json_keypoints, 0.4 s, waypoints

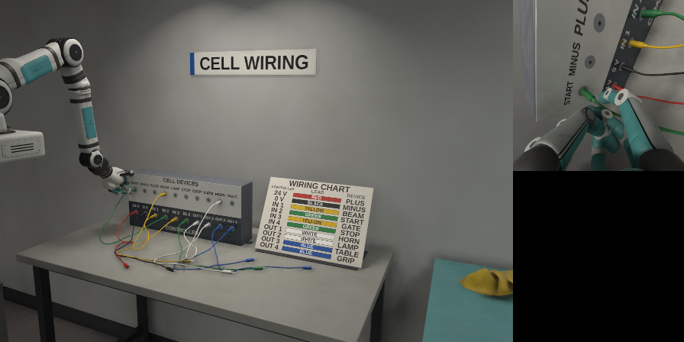R 662 30 178, 73 -3 -69, -52 62 -59, 21, tips 0 29 98, 13 -5 146, -7 -11 122, -8 11 147, -26 -8 109. Base. Camera -724 -1243 643, 89 42 -20, 43 -90 1
{"arm": {"points": [574.3, 34.4, 259.9, 672.3, 17.7, 189.5, 650.8, 42.9, 165.6], "thumb": [0.0, 28.5, 97.6], "index": [13.3, -4.6, 146.2], "middle": [-7.0, -10.7, 122.0], "ring": [-8.4, 11.2, 146.5], "little": [-25.6, -8.3, 108.5]}, "base": [0.0, 0.0, 0.000]}

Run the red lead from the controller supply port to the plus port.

{"arm": {"points": [527.8, 20.9, 295.4, 621.3, -14.3, 225.6, 604.2, 15.6, 200.5], "thumb": [0.0, 27.6, 99.9], "index": [13.2, -4.6, 146.4], "middle": [-9.3, -13.1, 118.3], "ring": [-8.5, 11.1, 146.7], "little": [-25.7, -8.3, 108.5]}, "base": [0.1, 0.0, 0.000]}
